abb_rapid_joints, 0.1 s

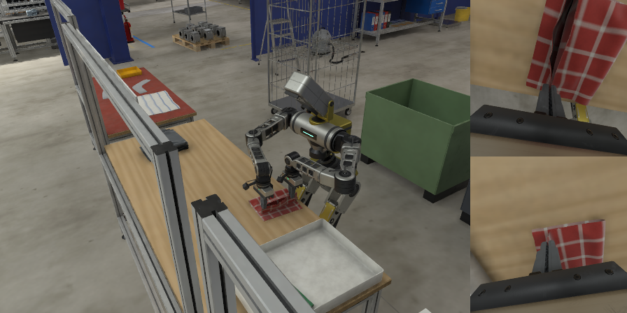R joints 87 -8 -88 57 -94 90 72, 478 96 863, 0 0 -100, -11 -99 0, 3. L joints 89 41 -93 129 -93 88 -98, 319 115 863, 0 0 -100, -11 -99 0, 3. Torso joints 336. Base. Camera 1315 1221 1977, -45 -73 -51, -83 55 -6
T_ROB_R: MoveAbsJ [86.6,-8.4,-88.4,57.3,-93.9,89.8,71.8], vmax, fine, tool0;
T_ROB_R: g_MoveTo 2.6;
T_ROB_L: MoveAbsJ [89.0,40.8,-92.8,128.6,-92.7,87.7,-98.4], vmax, fine, tool0;
T_ROB_L: g_MoveTo 2.6;
Set_torso [335.8];
Set_base [0.0,0.0,0.0];

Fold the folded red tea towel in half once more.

T_ROB_R: MoveAbsJ [88.0,-4.4,-87.4,62.2,-92.8,91.4,72.7], vmax, fine, tool0;
T_ROB_R: g_MoveTo 3.2;
T_ROB_L: MoveAbsJ [91.0,37.0,-91.5,127.5,-89.9,88.7,-95.9], vmax, fine, tool0;
T_ROB_L: g_MoveTo 0.0;
Set_torso [339.5];
Set_base [0.0,-0.1,0.0];
